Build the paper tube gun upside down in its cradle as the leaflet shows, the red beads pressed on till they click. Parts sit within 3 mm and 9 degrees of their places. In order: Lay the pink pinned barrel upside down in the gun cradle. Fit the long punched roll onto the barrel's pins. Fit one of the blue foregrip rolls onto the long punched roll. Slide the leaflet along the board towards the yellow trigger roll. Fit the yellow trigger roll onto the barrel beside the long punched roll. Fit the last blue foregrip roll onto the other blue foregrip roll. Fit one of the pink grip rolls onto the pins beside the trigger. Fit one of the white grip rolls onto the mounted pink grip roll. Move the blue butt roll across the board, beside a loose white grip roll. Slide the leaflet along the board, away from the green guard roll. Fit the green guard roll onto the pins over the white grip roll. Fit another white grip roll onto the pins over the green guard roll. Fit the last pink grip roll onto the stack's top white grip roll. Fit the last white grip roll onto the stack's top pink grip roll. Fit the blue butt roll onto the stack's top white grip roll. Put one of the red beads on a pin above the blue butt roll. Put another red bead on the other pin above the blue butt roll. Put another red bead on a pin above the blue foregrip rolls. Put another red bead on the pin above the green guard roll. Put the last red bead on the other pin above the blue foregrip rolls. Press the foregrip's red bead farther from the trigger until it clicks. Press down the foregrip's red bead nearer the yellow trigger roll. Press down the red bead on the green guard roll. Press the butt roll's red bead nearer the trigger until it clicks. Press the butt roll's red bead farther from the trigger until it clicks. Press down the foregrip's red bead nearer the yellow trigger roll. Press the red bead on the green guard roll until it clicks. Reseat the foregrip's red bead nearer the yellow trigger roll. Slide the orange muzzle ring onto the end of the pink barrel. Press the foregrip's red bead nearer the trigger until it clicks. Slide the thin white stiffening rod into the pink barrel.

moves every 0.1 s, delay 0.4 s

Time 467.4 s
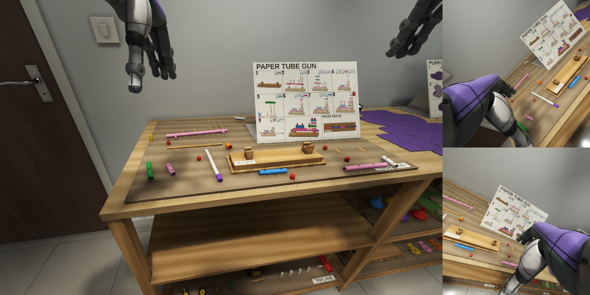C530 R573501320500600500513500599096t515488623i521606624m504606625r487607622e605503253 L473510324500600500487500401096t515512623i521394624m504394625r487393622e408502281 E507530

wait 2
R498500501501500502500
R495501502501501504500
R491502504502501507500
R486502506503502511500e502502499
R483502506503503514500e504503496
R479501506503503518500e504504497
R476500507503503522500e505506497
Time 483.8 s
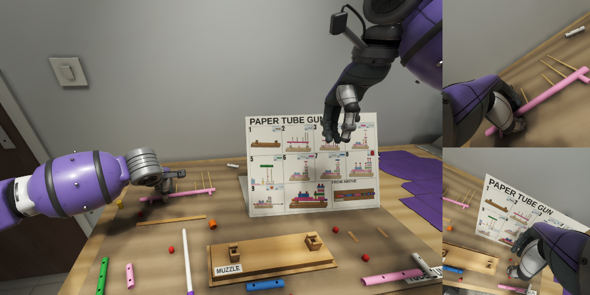C530 R559539329494587450511550586027t515526624i524568625m506568625r490541566e593521275 L454607355500600500519500402027t515474624i524432625m506432625r490460566e399552283 E507530

Lt500493500i500505500m500505500
Lt500493499i500506500m500505500
L499500500t500497499i500506500m500501500
L499488500t500492498i499502499m500502499
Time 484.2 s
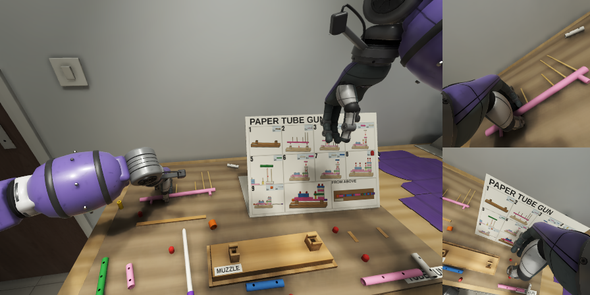C530 R559539329494587450511550586027t515526624i524568625m506568625r490541566e593521275 L454607355500600500519500402018t515471625i524438625m506438625r490460566e399552283 E507530

L501472500t501487496i498504497m500504497r500500498
L504458496503501501500t502482494i498505497m500507496r500500497
L507455490505502502500t502484495r500500497
L513459481510503502500i499507497r500500497e491486495
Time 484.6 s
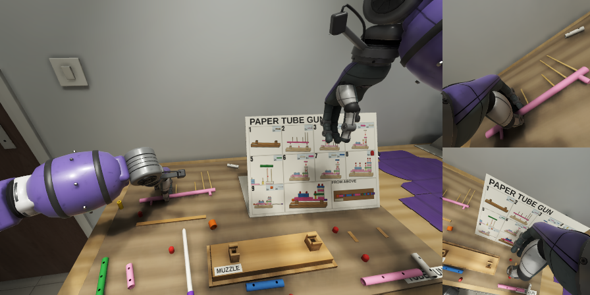C530 R559539329494587450511550586027t515526624i524568625m506568625r490541566e593521275 L454607355500600500519500402011t515468625i525443626m506442626r490460566e399552283 E507530

L518464472515504502500t501486496r500500497
L522472465519506503500r500500497
L525479462520506503500
L530484462521506502500i499507498r500499497
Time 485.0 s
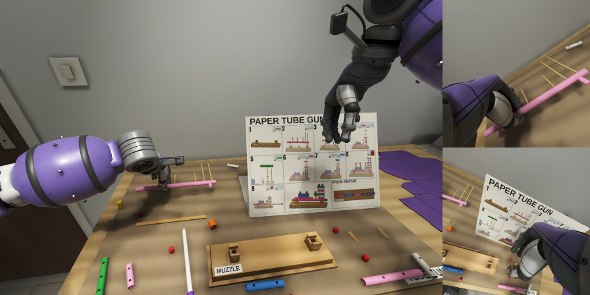C530 R559539329494586450511550586027t515526624i524568625m506568625r490541566e593521275 L455593353499600504518504402009t515466625i524442625m507442625r490460563e398547283 E507530

L535486466521506501500
L539489474519506501500e525512520
L544492481517506501500t502485495r500499498e535513526
L547494489515505501500e543514528
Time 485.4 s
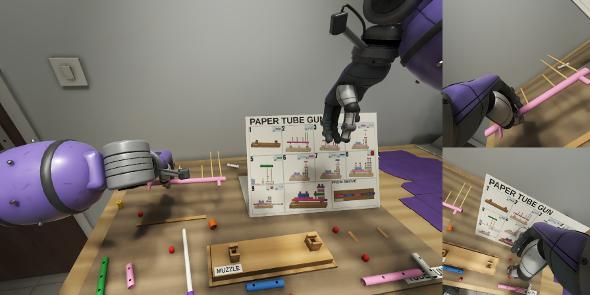C530 R559539329494586450511550586027t515526624i524568625m506568625r490541566e593521275 L463580341496596528510529405009t515466625i524442625m507442625r490460559e395545280 E507530

L548498494512504500500e548514525
L548499498511503500500e549512522
L550499499511503500500e551511519
L549500500511503500500e549509515
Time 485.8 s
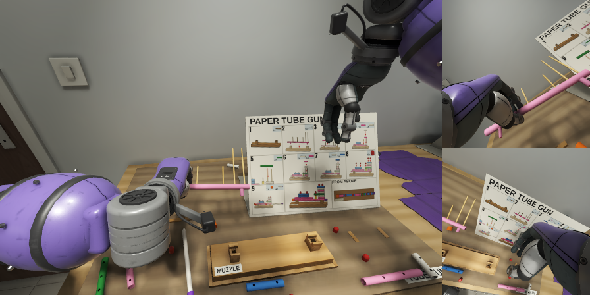C530 R559539329494586450511550586027t515526624i524568625m506568625r490541566e593520275 L479574330499584554502554416009t515466625i524442625m507442625r490458557e405550287 E507530

L549500500511504500500e547506511
L548499500511504499500e545505508
L549499500511504499500e545505505
L550500499511504499500e544512500
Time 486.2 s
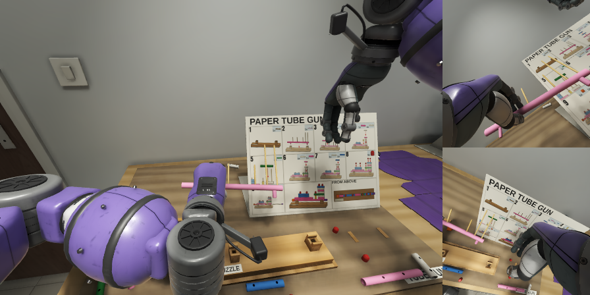C530 R559539329494587450511550586027t515526624i524568625m506568625r490541566e593521275 L499573329501574568498568426009t515466625i524442625m507442625r490458556e425556297 E507530

R500501501 L548501499511504499500e539523492
R497511508e499499500 L543506500510503498500e532531487
R494522515e497497502 L537511500509503498500e526532484
R493533522e494501505 L524517500507503499500e514530484
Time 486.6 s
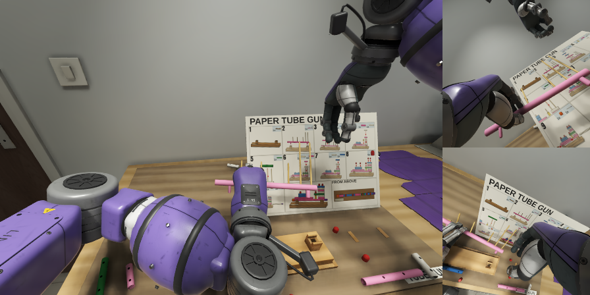C530 R559539329494586450511550586027t515526624i524568625m506568625r490541566e593520275 L520572330505562578495579438009t515466625i524442625m507442625r490458556e444558301 E507530

R492538524e491509509 L511519500505502500500e504525486
R492540520e492516509 L502514500e499515491
R493537513e495517507 L500506500
R495530504
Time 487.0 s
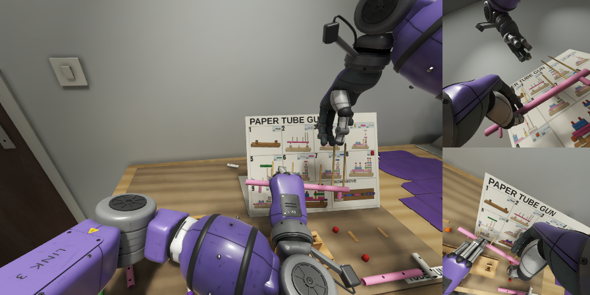C530 R558545333494586450511550586027t515526624i524568625m506568625r490541566e591520276 L539575330510549587494587452009t515466625i524442625m507442625r490458556e460572295 E507530

R497523496
R499513495
hold
hold
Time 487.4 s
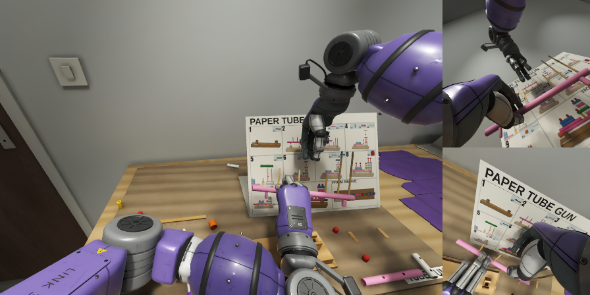C530 R555559340494586450511551586027t515526624i524568625m506568625r490541566e589525279 L541579330511546588494589454009t515466625i524442625m507442625r490458556e460576292 E507530

hold
R501504497501499502500
R501509494502498503500
R501514491502498503500
